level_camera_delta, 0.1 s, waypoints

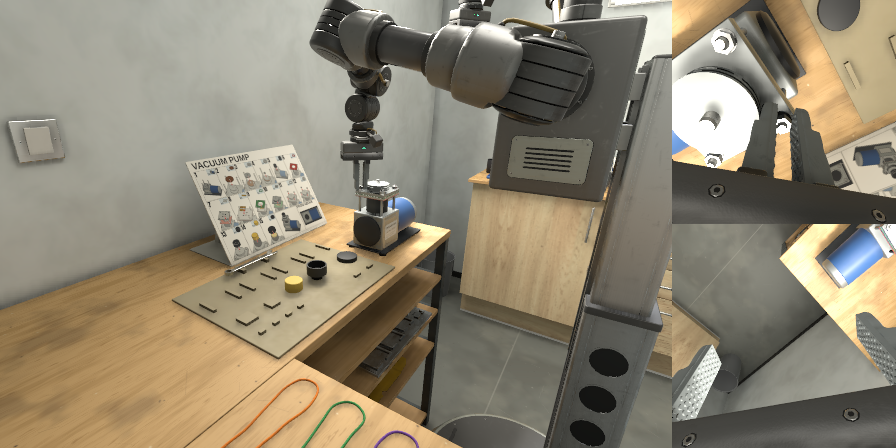R 376 -88 1180, -1 100 0, -91 -1 -41, 110. L 70 252 1030, 0 100 0, -99 0 -15, 12. Base. Camera 444, 0 34 94, 100 0 0

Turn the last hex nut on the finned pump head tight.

R500500499 L499500500500501500496 B500500499
